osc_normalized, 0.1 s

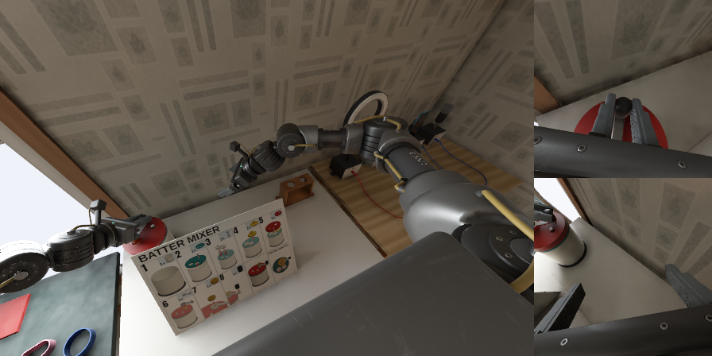R 599 -88 223, 42 59 -69, 81 -58 0, 110. L 599 214 171, 63 -45 -63, -58 -82 1, 21. Base. Camera 123 -32 741, 62 -27 -74, -41 -91 0

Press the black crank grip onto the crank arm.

[0.000, 0.000, 0.000, 0.000, 0.000, 0.000, -1.00, 0.000, 0.000, 0.000, 0.000, 0.000, 0.000, 1.00, 0.000, 0.000, 0.000]
